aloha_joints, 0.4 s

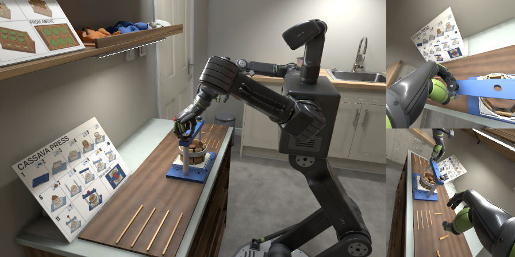R joints 110 95 -103 113 126 -56 -45, 394 -331 242, 16 23 -96, 56 78 27, 41, tips 15 19 124, 24 75 125, 6 75 125, -10 40 66, -21 40 59. L joints 123 24 -119 115 78 -80 117, 466 102 218, 0 -1 -100, -89 -46 1, 20, tips 15 -25 124, 23 -61 126, 5 -59 125, -10 -41 58, -21 -40 52. Torso joints 432. Base. Camera 164 1076 699, 24 -88 -40, -96 -27 0
[2.154, 0.418, -2.079, 2.012, 1.357, -1.388, 2.045, 0.21, 0.015, -0.025, 0.124, 0.023, -0.061, 0.126, 0.005, -0.059, 0.125, -0.010, -0.041, 0.058, -0.021, -0.040, 0.052, 1.923, 1.656, -1.790, 1.975, 2.198, -0.977, -0.778, 0.43, 0.015, 0.019, 0.124, 0.024, 0.075, 0.125, 0.006, 0.075, 0.125, -0.010, 0.040, 0.066, -0.021, 0.040, 0.059, 0.432, 0.000, 0.000, 0.000]

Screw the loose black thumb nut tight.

[2.147, 0.697, -2.097, 2.091, 1.276, -0.903, 1.178, 0.06, 0.017, -0.054, 0.114, 0.021, -0.045, 0.119, 0.006, -0.046, 0.119, -0.011, -0.042, 0.056, -0.021, -0.042, 0.051, 1.925, 1.657, -1.788, 1.974, 2.199, -0.982, -0.778, 0.43, 0.015, 0.019, 0.124, 0.024, 0.075, 0.125, 0.006, 0.075, 0.125, -0.010, 0.040, 0.065, -0.022, 0.040, 0.059, 0.431, 0.000, 0.000, 0.000]
